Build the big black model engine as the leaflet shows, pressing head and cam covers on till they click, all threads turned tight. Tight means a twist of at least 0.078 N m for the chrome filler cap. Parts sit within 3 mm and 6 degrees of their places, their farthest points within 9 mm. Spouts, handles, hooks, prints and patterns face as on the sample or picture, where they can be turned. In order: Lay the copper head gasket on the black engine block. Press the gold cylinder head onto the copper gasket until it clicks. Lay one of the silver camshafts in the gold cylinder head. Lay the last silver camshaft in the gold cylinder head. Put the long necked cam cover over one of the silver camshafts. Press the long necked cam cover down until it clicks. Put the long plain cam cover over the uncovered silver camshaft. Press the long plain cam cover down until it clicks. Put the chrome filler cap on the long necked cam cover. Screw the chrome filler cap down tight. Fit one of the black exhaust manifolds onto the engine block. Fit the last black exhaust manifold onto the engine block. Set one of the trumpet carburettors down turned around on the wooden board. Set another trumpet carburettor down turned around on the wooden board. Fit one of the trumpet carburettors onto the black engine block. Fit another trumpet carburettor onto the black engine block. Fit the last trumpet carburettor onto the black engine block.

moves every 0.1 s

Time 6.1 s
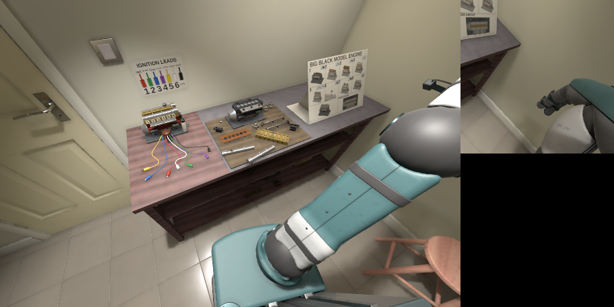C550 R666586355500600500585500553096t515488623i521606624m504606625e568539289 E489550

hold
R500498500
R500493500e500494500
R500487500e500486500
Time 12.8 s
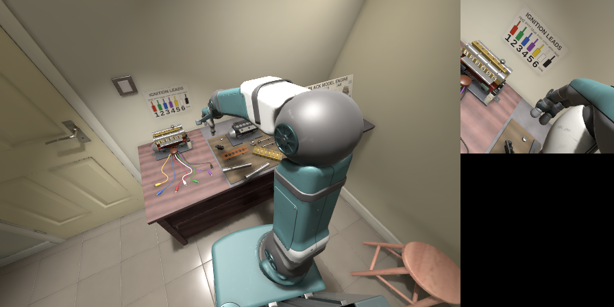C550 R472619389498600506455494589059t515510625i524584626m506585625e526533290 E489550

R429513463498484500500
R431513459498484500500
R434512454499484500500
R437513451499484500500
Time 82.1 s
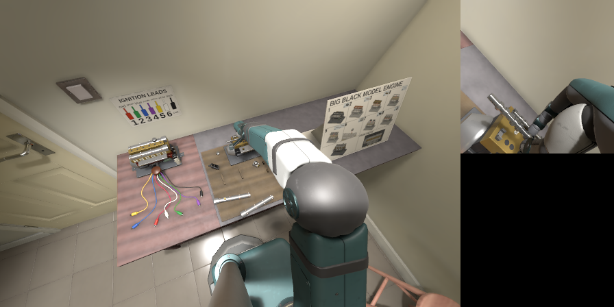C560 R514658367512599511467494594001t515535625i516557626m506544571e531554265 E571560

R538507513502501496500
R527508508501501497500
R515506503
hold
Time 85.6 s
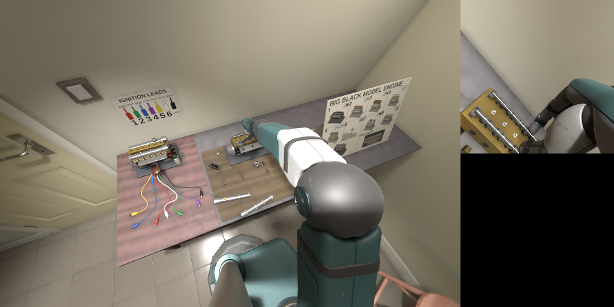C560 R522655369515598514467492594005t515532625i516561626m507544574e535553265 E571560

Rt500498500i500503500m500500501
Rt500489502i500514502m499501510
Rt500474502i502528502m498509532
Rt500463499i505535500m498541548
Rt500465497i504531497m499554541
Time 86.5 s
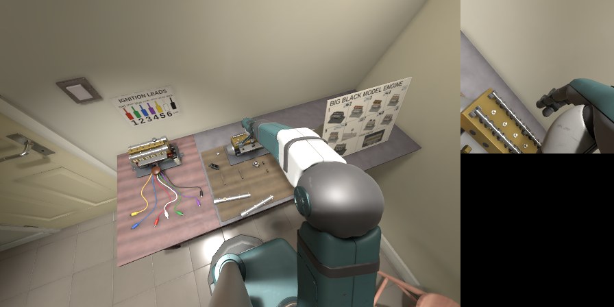C560 R522655369515598514467492594096t515488623i523605624m506604625e535553265 E571560

Ri501501500
Rm500501500
hold
Rt500506501i500495501m500496500
R502500497497505504500t500512501i500484501m500488500
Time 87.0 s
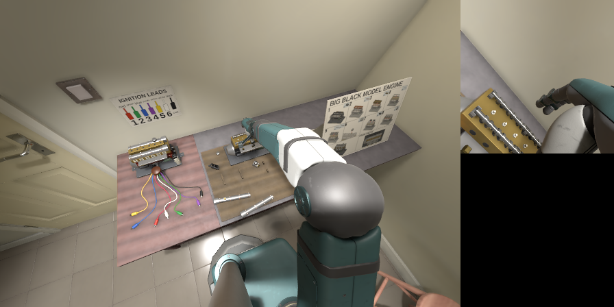C560 R522655369515598513468492594096t515491624i524603625m507604625e535553265 E571560

R505500493493512508500t500515501i500485501m500488500
R508499489489519513500t500513500i500488500m500488500
R510499487487524515500t500512500i500488500m500488500
R510499486486527516500t500513500i500488500m500488500
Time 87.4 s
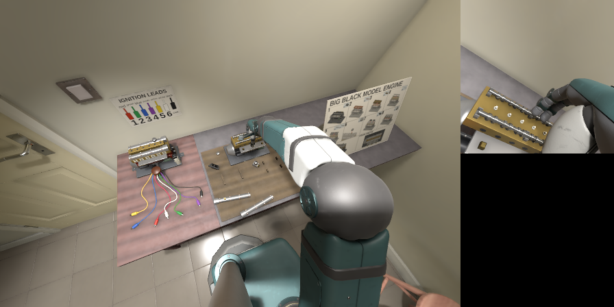C560 R524655363497600495496504600064t515507624i524585625m506588625e537552264 E571560

R510500485486528515500t500514500i500488500m500488500
R510500484486529514500t500512500i500489500m500488500
R511501484486530513500t500508500i500495500m500489500
R510501484486530512500t500502500i500496500m500495500
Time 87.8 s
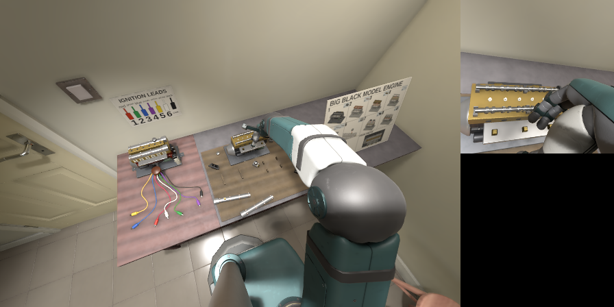C560 R527655356472594483534527590038t515520624i524573625m506574625e539551264 E571560

R510502483486531511500t500502500m500497500
R510502482486531510500t500501500i500497500
R510504482486531508500i500499500
R509505482486531507500t500502500i500498500m500498500
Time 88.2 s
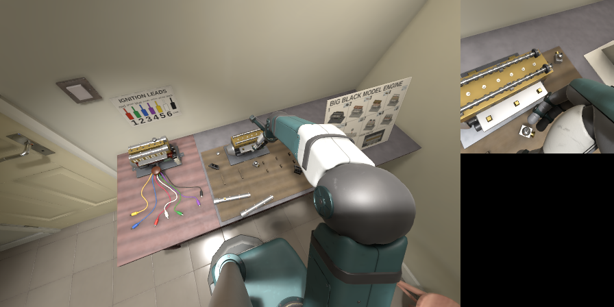C560 R530656349451586482564549560035t515521624i524571625m506572625e541551263 E571560

R508507482487532505500t500501500i500501500m500499500
R508508481487532504500
R507510481486532503500i500501500
R507511481486532501500
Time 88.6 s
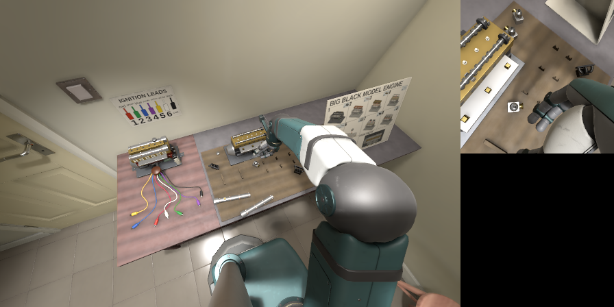C560 R533660341441580492579560515034t515522624i524572625m506571625e542551264 E571560

R506513481486532500500
R506515481486532498500
R505517480486532496500
R504518480486532495500
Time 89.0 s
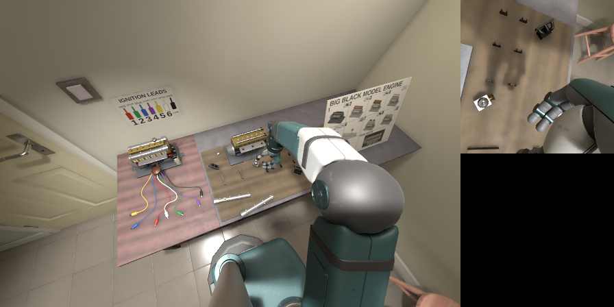C560 R535666334442582504576555466034t515522624i524572625m506571625e542554266 E571560

R503520481486531493500
R503521481486531491500
R503522481485531490500
R503523480485530488500
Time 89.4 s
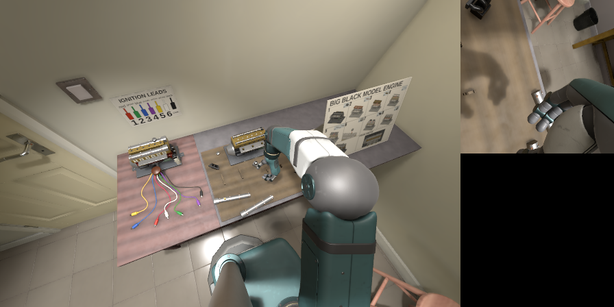C560 R538676326457590509557535426034t515522624i524572625m506571625e541560271 E571560

R502523481486529486500
R501522482486528485500
R501522482486526483500
R501519485489522485500
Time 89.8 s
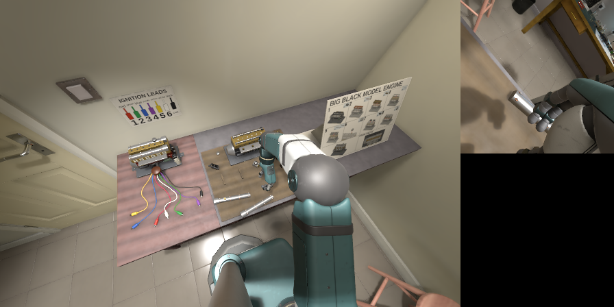C560 R539685318481598502528508404034t515522624i524572625m506571625e540569277 E571560

R501514489492516488500
R501508493495509493500
hold
hold
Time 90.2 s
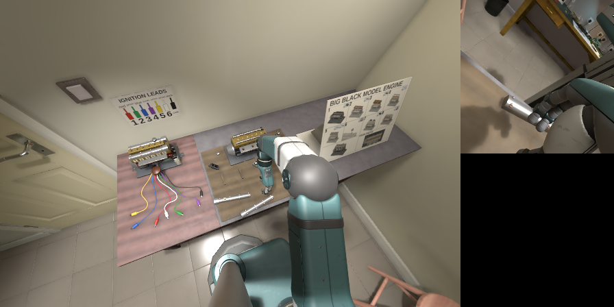C560 R540688316490599498518500402034t515522624i524572625m506571625e539574280 E571560

R500499500500500500500
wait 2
B494500500
B481500500
B465500500
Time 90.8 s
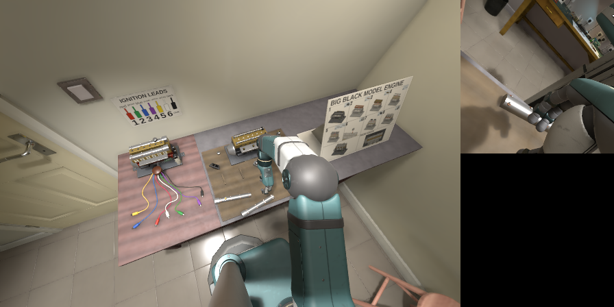C560 R539688315489599498518500402034t515522624i524572625m506571625e537574279 E570560

B452500501
B443500501
B441500501
B445500500
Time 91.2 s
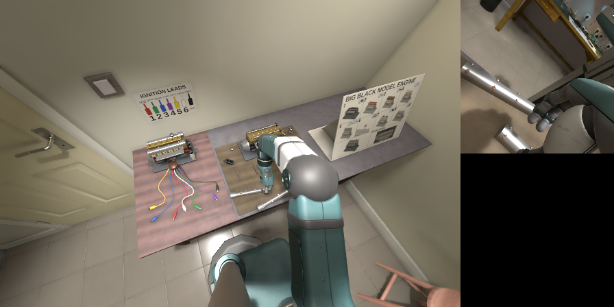C560 R540688316490599498518500402034t515522624i524572625m506571625e539574280 E571560

B455500500
R502500500 B468500500
B483500500
hold
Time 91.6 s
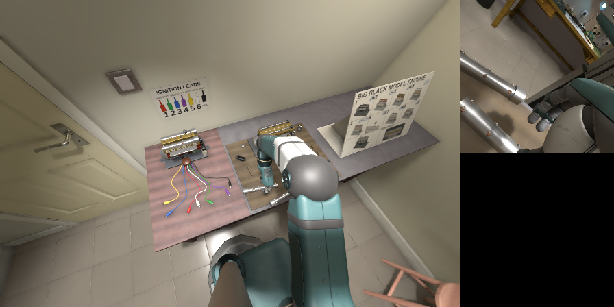C560 R540688316490599498518500402034t515522624i524572625m506571625e540574280 E571560

hold
hold
hold
hold
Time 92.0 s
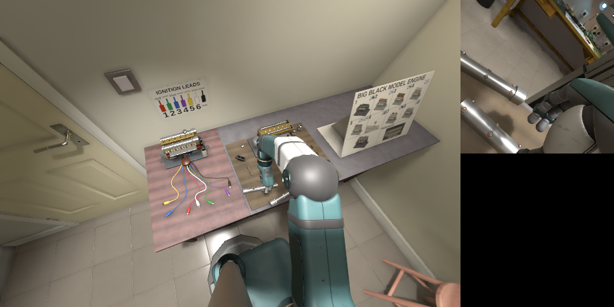C560 R540688316490599498518500402034t515522624i524572625m506571625e539574280 E571560

hold
R499510500
R497520499
R496525499
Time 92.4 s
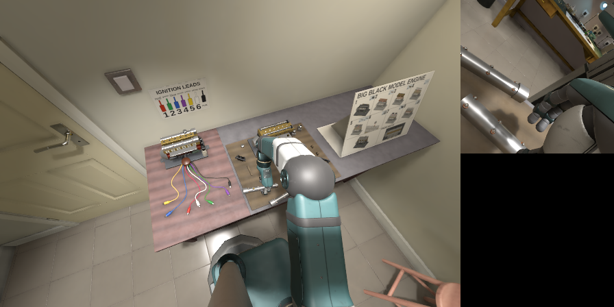C560 R539692316490599498518500402034t515522624i524572625m506571625e539577281 E571560

R497523499500500500500
R498518499
R499512500
R499506500
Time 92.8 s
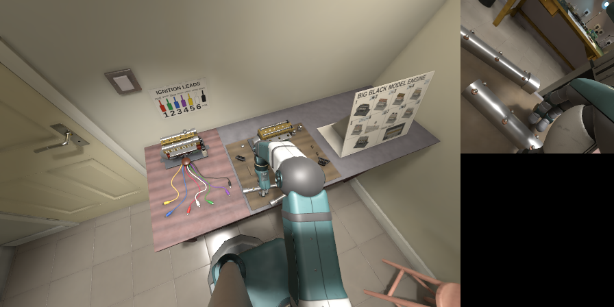C560 R538700315490600498518500402034t515522624i524572625m506571625e538583283 E571560

hold
R500500499500500500500
Rt500505500i500495500m500495500
hold
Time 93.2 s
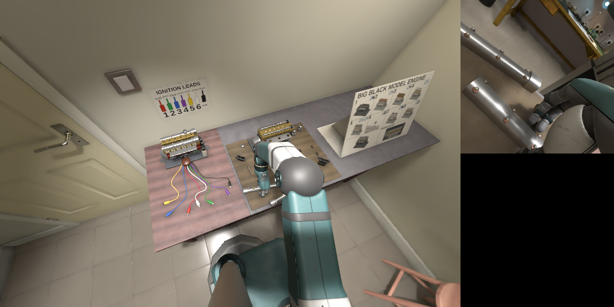C560 R538700315490600498518500402030t515524624i524570625m506569625e538583283 E571560

Rt500505500i500495500m500495500
Rt500504500i500495500m500495500
Rt500504500i500495500m500495500
Rt500504500i500495500m500495500
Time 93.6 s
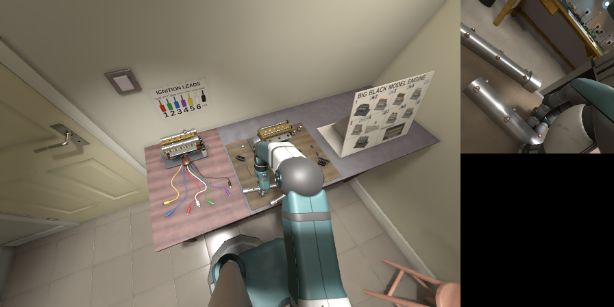C560 R538700315490600498518500402020t515528625i524564626m506563626e538583283 E571560

Rt500499500i500494500m500497500
Rt500503499i500498499m500499499
Rt500506498m500499499
Rt501508498i500499499m500498499
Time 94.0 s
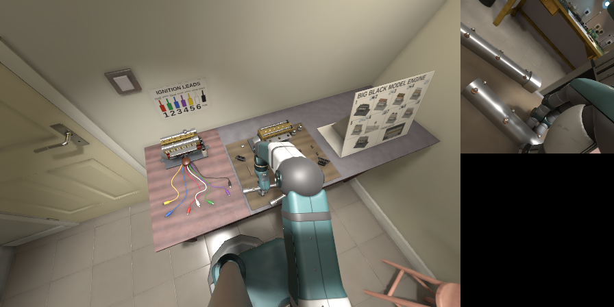C560 R538700315490600498518500402019t515529624i524563625m506563625e538583283 E571560

hold
Ri499497499m500497499
hold
hold
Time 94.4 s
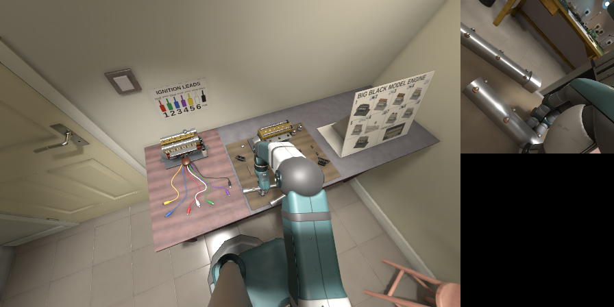C560 R538700315490600498518500402018t515529624i524563625m507562625e538583283 E571560

R500496500
R500490500501499501500
R500483502502497503500
R499478506503493505500
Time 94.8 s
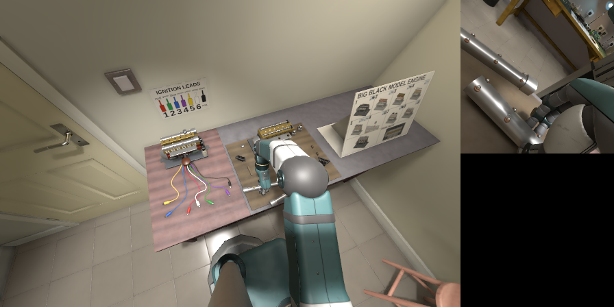C560 R538696316488599499521502402018t515529624i524563625m507562625e538579282 E571560

R498479512507486511500
R497483518511478515500
R496486521512474517500
R496487522513472516500
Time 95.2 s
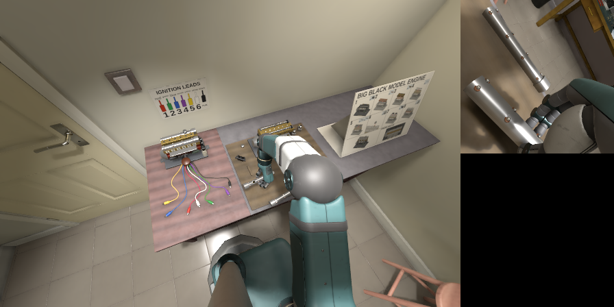C560 R536688324466594506548523415018t515529624i524563625m507562625e539572279 E571560

R496488522513471514500
R496488522514471513500
R495487522514470511500
R494487522514469510500
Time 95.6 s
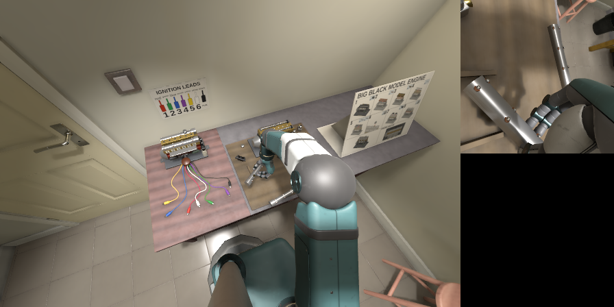C560 R533683333447585505571547448018t515529624i524563625m507562625e540566276 E571560

R493487522513469508500
R493487523513468506500
R492487523513468505500
R492487522514468503500
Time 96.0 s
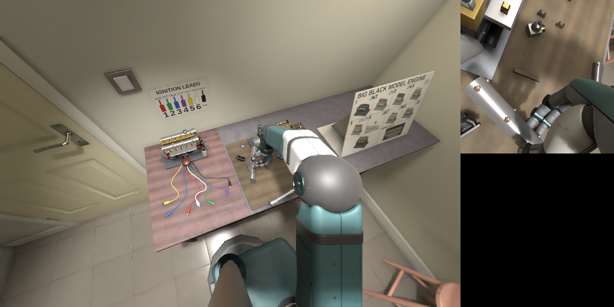C560 R529678342440580493580560494018t515529624i524563625m507562625e540564274 E571560

R492487522514468502500
R492487522513468500500
R491487522513467499500
R490487521513468498500
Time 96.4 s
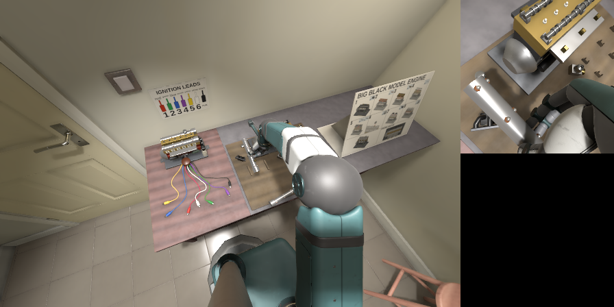C560 R526672351446582481571556542018t515529624i524563625m507562625e539563273 E571560

R489486521513468496500
R489486520513468495500
R488487520514468494500
R488487520514469493500
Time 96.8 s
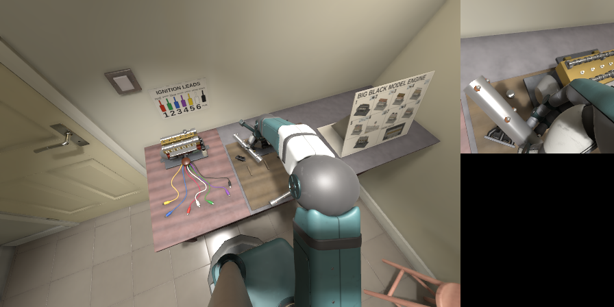C560 R522667359463590476546540579018t515529624i524563625m507562625e537562272 E571560

R488487519514469492500
R487487518513470490500
R487487518514470489500
R486487518514470488500
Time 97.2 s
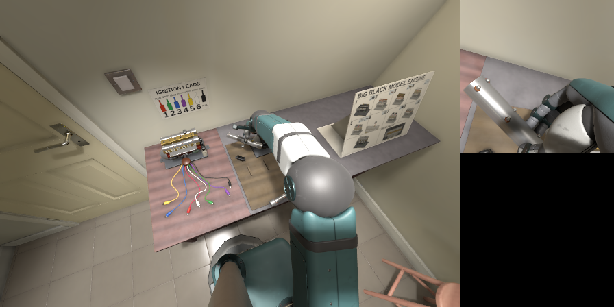C560 R518662368486598483510518598018t515529624i524563625m507562625e535561272 E571560

R487487517514471487500
R487488516514473487500
R489490513512478489500
R492493509509484491500
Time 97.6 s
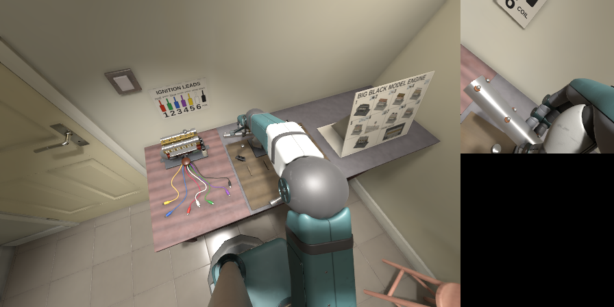C560 R514658375507600500477502597018t515529624i524563625m507562625e532561271 E571560

R495496505505492495500
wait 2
R500500499500500500500
hold
B501500500
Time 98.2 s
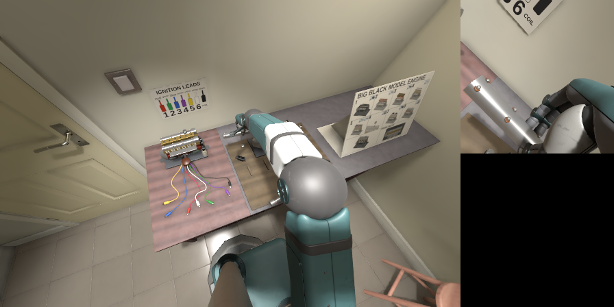C560 R513657375509600503472500596018t515529624i524563625m507562625e532561271 E571560

B507500500
B520500500
B534500500
B547500500
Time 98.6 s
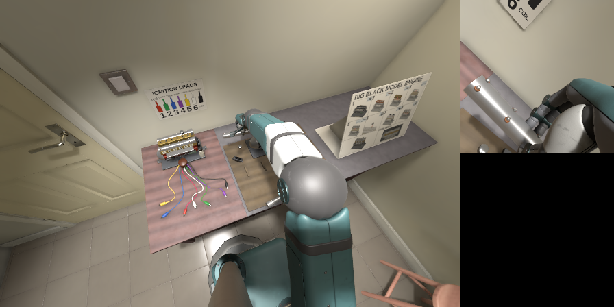C560 R514657376510599503472500596018t515529624i524563625m507562625e533561271 E571560

B556500499
B562500499
B563500499
B561500500
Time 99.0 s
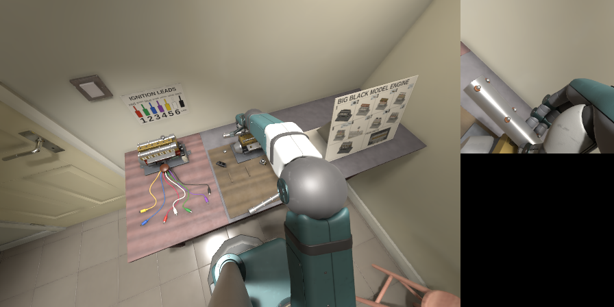C560 R513657375509600503472500596018t515529624i524563625m507562625e531561271 E571560

B555500500
B546500500
B534500500
B521500500
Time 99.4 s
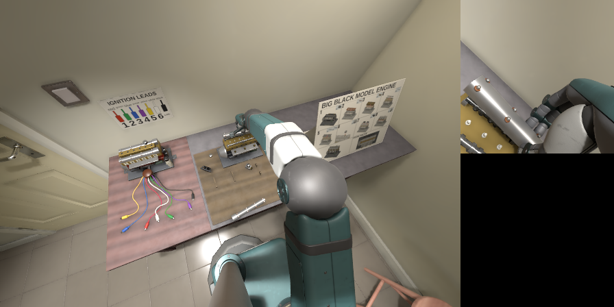C560 R513657375509600503472500596018t515529624i524563625m507562625e531561271 E570560

hold
hold
hold
hold
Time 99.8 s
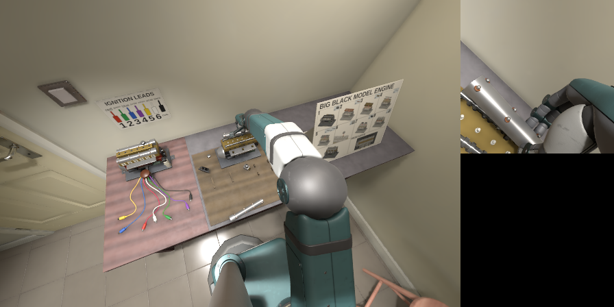C560 R513657375509600503472500596018t515529624i524563625m507562625e532561271 E571560

hold
R495502501500497498500
R489504502501494497500
R491507502501494497500
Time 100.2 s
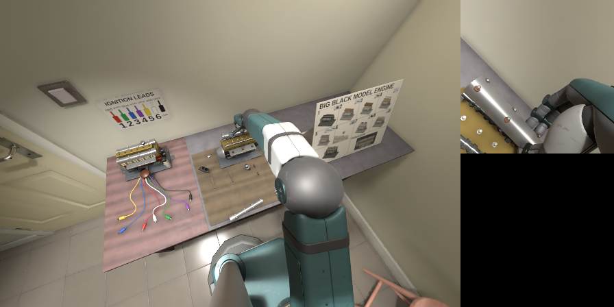C560 R511658376511599504468500595018t515529624i524563625m507562625e531562272 E571560

R496508501
R498507500
R499507500
hold
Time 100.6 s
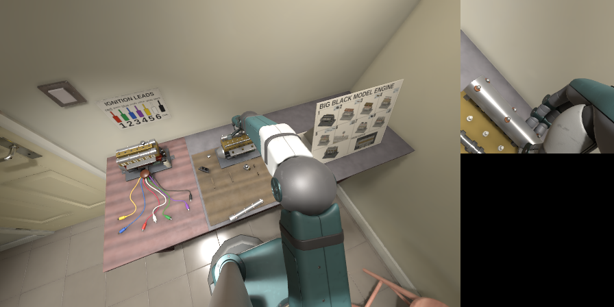C560 R510661376513599505466500594018t515529624i524563625m507562625e530564273 E571560

hold
hold
hold
R500501499500499499500
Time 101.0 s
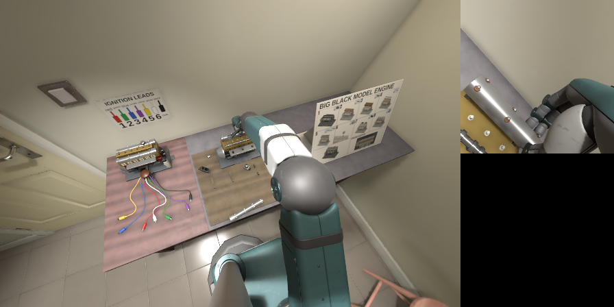C560 R510661376513599505466500594018t515529624i524563625m507562625e530564273 E571560

R500503499
R500504499501499499500
R500504500
R500505500
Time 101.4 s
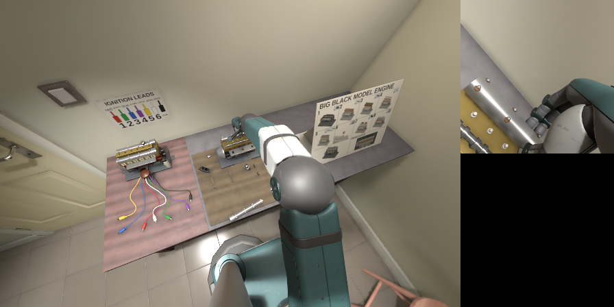C560 R510663376514599506464500593018t515529624i524563625m507562625e530565273 E571560

R500506500
R500505500
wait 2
Rt500504499i500498500
Rt500501500i500499500m500499500
Rt500499500i500501500m500501500
Rt500497500i500503500m500503500
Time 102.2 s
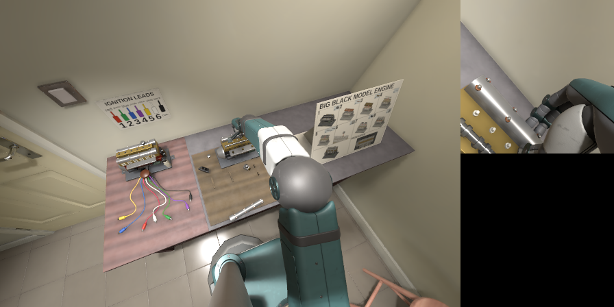C560 R510665377514599506464500593020t515528624i524563625m507563625e530566274 E571560

Rt500497500m500503500
hold
Rt500499500i500501500m500503500
Ri500501500
R500498499i500501500
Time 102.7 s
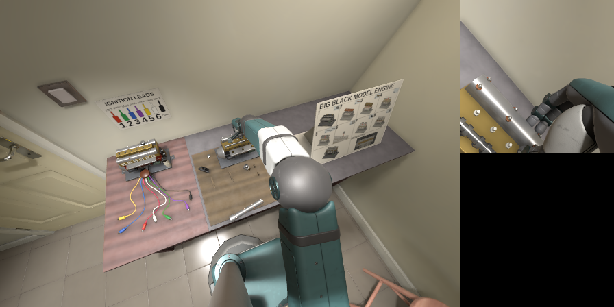C560 R510665376514599506464500593026t515526624i524566625m507567625e530566274 E571560

R500494499i500501500
R500489499
R498487498500500500500
R496489498
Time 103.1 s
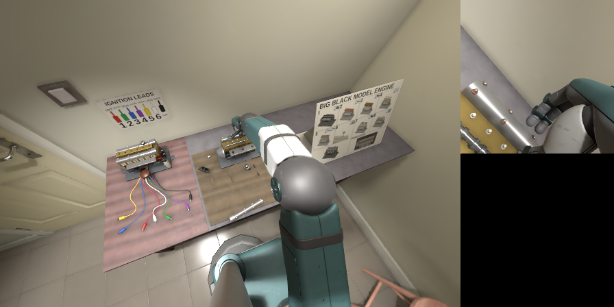C560 R510661376513599506464500593027t515526624i524567625m507568625e530564273 E571560

R497494498
hold
hold
R500499500500500500500t500504500i500495500m500495500
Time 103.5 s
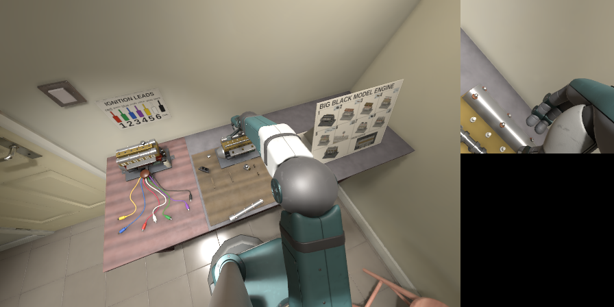C560 R509660376513599505464500593026t515526624i524567625m507568625e529563272 E571560

hold
Rt500504500i500495500m500495500
Rt500504500i500494500m500495500
Ri500495500m500495500
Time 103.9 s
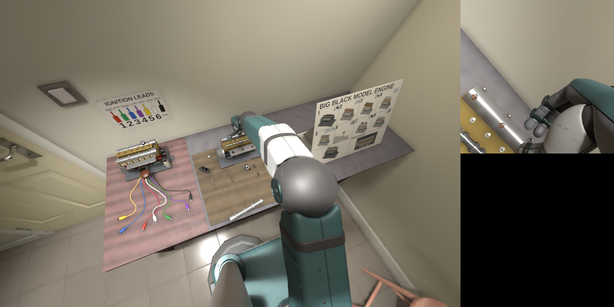C560 R509660376513599505464500593015t515531624i524560626m507561625e529563272 E571560

Rt500503500i500495500m500495500
Rt500504500m500496500
Rt500504500
Rt500504500
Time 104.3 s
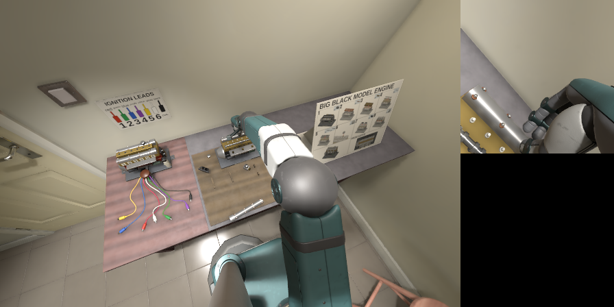C560 R509660376513599505464500593006t515535624i524557626m507556625e529563272 E571560

Rt500502499i500498499m500498499
R500501500t500506498i499496498m499496498
R500504500t500501500i499500500m500501500
R500507500i500501501m500502501
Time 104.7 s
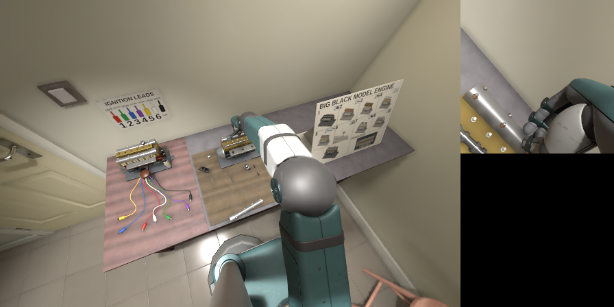C560 R509661376513599505464500593001t515539623i523555625m506555625e529563272 E571560

R500508500
R500509499
R500511499
R500514498
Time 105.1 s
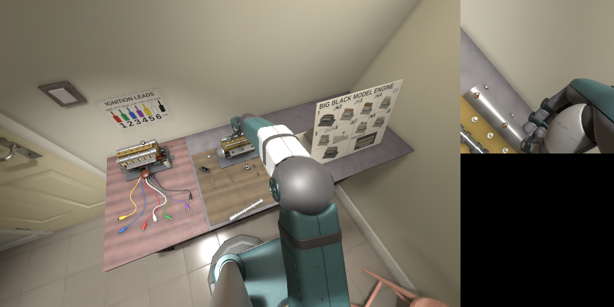C560 R509662377513599507464498593003t515537624i523555625m506556624e529564274 E571560

R501517498i501502500
R501520498
R501520498
Rm500502501
Rt501505499i499499500m500500501
Rt501506498i499498499m500499500
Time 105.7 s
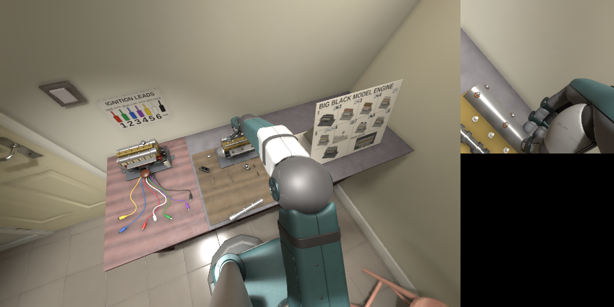C559 R509663377513599507464498593004t515537624i523555625m506556624e529565275 E571560

R500518498
R501511498
R501503498t501506499i500498500
R500494498t501503499i500499500m500500501
R500485498t500497500i500504500m500503501
